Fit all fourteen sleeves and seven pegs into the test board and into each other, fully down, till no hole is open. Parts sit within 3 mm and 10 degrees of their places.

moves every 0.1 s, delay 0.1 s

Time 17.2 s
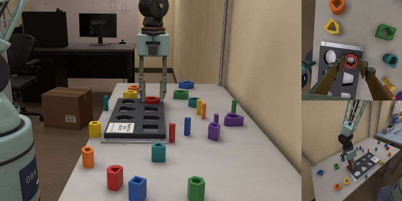C517 R501582535500600500600500499054e445400501

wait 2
R500502499500500500515
R500501500500500500508
R500500500
hold
R500499500
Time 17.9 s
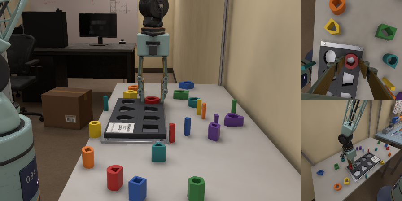C517 R501582535500600500600500499062e445400501

R500497500
R500490500
R501482501500500500520
R507472507500501500500
R515466516500502500500
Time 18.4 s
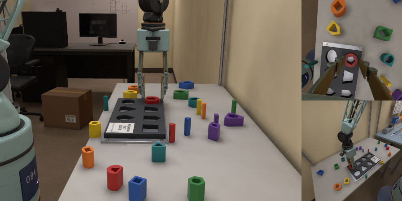C517 R502577535500600500600500499063e442398499

R527475529500504500500
R537491539500506501500
R542505544500507501500
R540510543500506500500
R536512539501505499500
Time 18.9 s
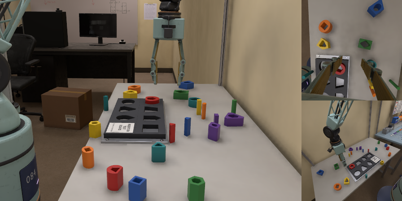C517 R519569553499600499599501489082e446402505

R531513534501505498500
R524512527
R518512520502502498500
R511512511
R505510505
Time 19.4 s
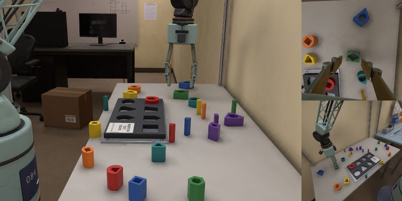C517 R532575567499600499598501482082e459413517

R501506502
hold
R500500500
hold
R500501500
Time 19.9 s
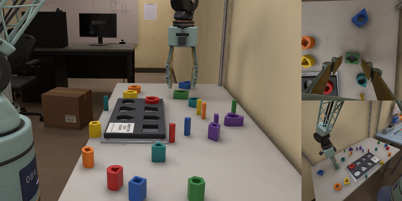C517 R533577568500600500598500482082e460414518

R501504501
R502509503
R502513503
R501513501
R500510500
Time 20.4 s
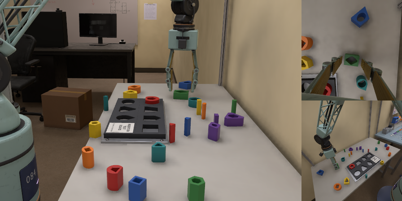C517 R533581569500600500598500482082e462416519

R500507500500499500471
hold
hold
hold
hold
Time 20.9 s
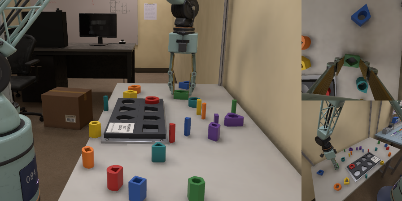C517 R533584569500600500599500483063e464418520

hold
R500499500
R498492496
R496484489500502500500
R491481471500506500500
R485484453500512500500
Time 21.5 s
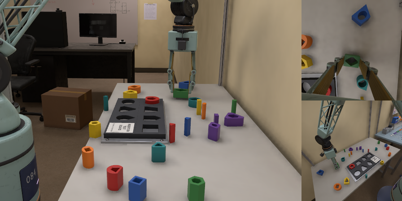C517 R533581567500600500598500482063e461415518

R481487442500520501500
R480490438499526501500
R480495437498529502500
R479496436498529502500
R480497436498529502500
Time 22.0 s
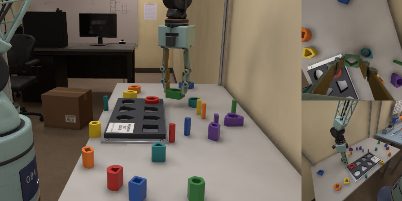C517 R523575537501600502584500446063e452403499

R480496436497529502500
R479496436497529502500
R480497437497529501500
R480498438497529501500
R481498440497527502500
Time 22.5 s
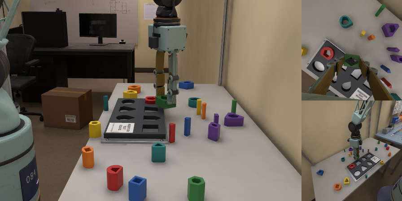C517 R512573503501600503544502410063e442394480

R483498445497524502500
R485500451497521501500
R486501458497515501500
R488502464497510501500
R492505472497505501500
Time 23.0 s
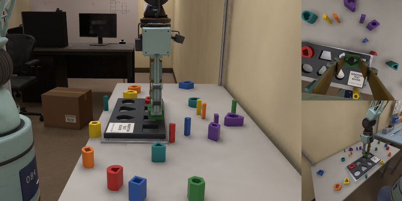C517 R502572475501600503504503400063e435390466

R494507479497502501500
R497508488
R499508496
hold
R501502501
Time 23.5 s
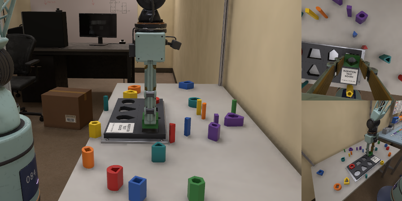C517 R499576465500600501498501400063e437391463

hold
hold
hold
R500501500
R501502500
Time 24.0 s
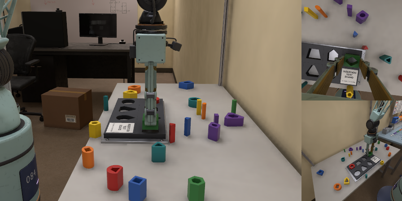C517 R499576466500600500499500400063e437391463

R501504500
R500505500
R500505500
R500504500
R500505500
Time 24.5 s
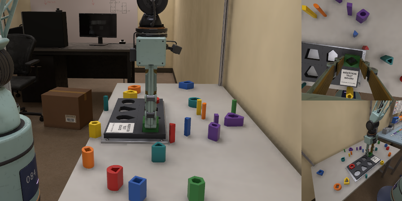C517 R499579466500600500499500400063e440392463

R500507500
R501506500
R501505500
R501505500
R500505500
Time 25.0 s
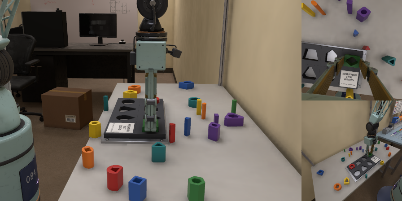C517 R499582466500600500499500400063e442393463

R500503500
hold
hold
R501501500500500500514
R501500500500500500508
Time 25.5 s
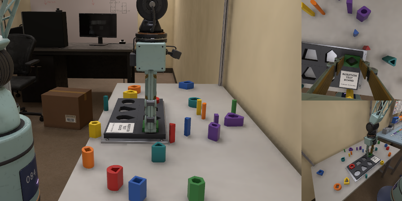C517 R499582466500600500499500400063e443394463

hold
hold
R499499500
R499497500
R500489500
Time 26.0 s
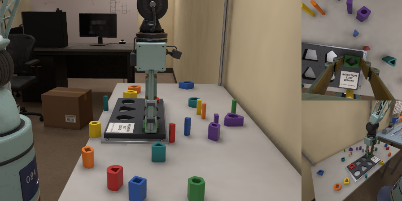C517 R499582466500600500499500400071e443394463

R501479502500500500495
R504468512500499500500
R508465526500498500500
R513478545500496500500
R518495558500494500500
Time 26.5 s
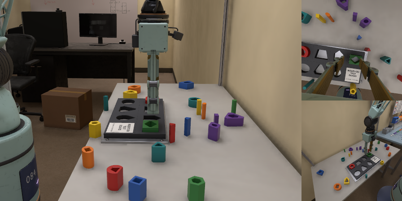C517 R502568473501600500501500400066e432389465

R520504564501492501500
R519503564502491501500
R519503564502491500500
R520504565503491500500
R519504565503491500500
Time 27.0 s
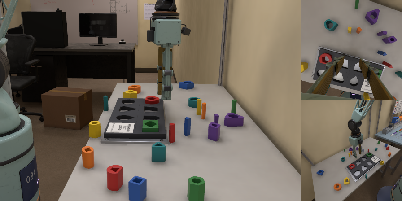C517 R512569506500600497516497401066e439393481

R519504565503491500500
R519504566503491500500
R519503564503491499500
R519504565503491499500
R519503565503491499500
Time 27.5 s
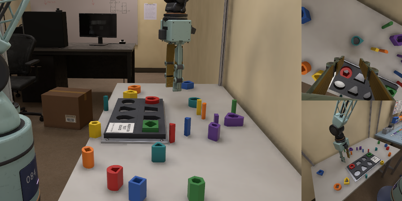C517 R523570540500600497532497405066e449401499

R520504565503491500500
R519504564503491500500
R519504565503491499500
R519504565503492499500
R519504565503492499500
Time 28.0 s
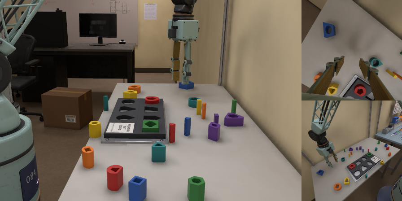C517 R533571574499600498547498411066e458413518

R520505564503491499500
R518504559503493499500
R516504553503495499500
R513507543
R509510533502499498500
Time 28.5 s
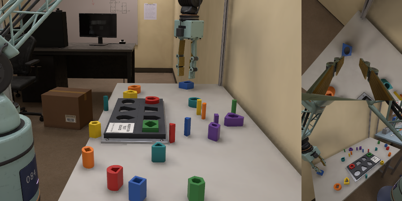C517 R542573604499600498557499418066e466429537

R506512520
R503511509
R501508502
hold
hold
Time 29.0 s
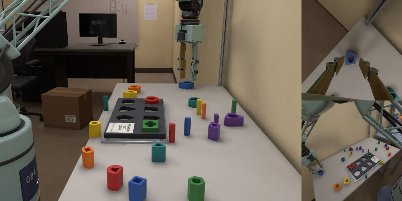C517 R545577612500600499557499418066e468435543

hold
R501505503
R501510504500499500500
R501514503
R501512502
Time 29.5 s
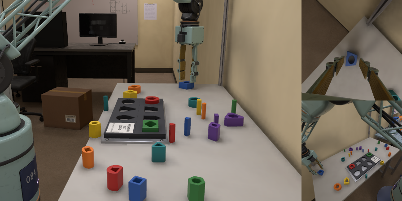C517 R545580613500600499558499418066e469436544

R500510501
R500507500501500500471
R500503500
hold
hold
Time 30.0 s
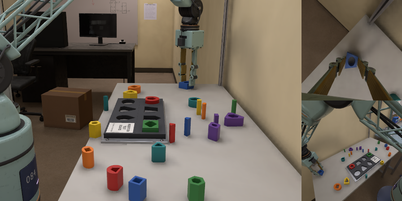C517 R545584613500600500558500418048e470438545

hold
hold
R499499499
R498493495
R495486487500499500500
R487484469500496500500
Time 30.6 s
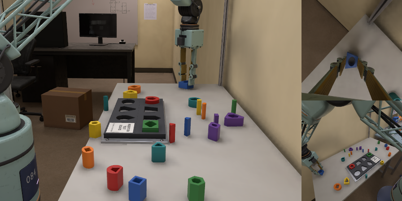C517 R544582611500600500558500418047e470437544

R479486452500492500500
R474488442499486501500
R473490439498482502500
R473492438497481502500
R473492438498481502500
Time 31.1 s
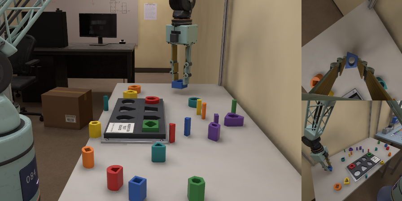C517 R532576584502600502575500434047e460419527

R473493438498481502500
R473494437497481502500
R473493438497481501500
R473493438497481501500
R474494439497481502500
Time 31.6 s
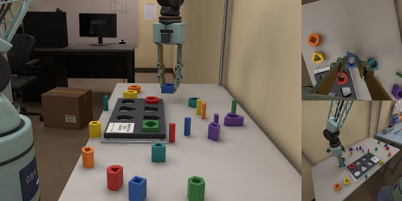C517 R517572551502600503594499465047e449404507

R475495441497481502500
R477497446497483502500
R479499451497486501500
R483501459497490501500
R484503465497494501500
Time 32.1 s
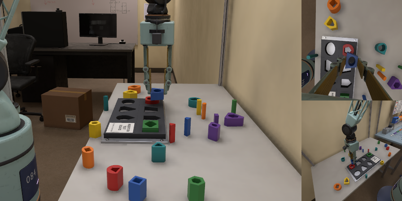C517 R505571522501600502600499495047e438394490

R489507473
R493511481498499501500
R496512491
R499509498
R500504500
